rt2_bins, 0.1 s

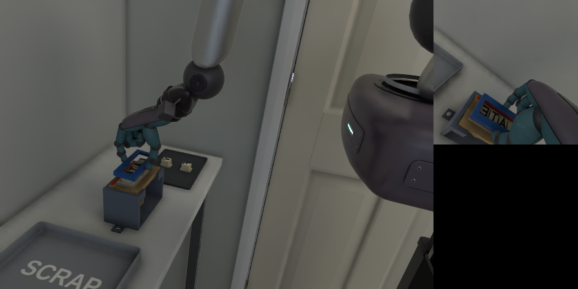R 528 -67 126, 8 -3 -100, 100 5 8, 28, tips 15 16 124, 15 73 126, 7 45 63, -10 42 56, -22 41 51. Base. Camera 223 472 465, 22 -88 -42, -95 -29 12

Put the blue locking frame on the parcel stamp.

0 129 128 126 130 128 128 222 128 128 128 128 128 128 128 128 128 128 128 128 128 128 128 128 128 128
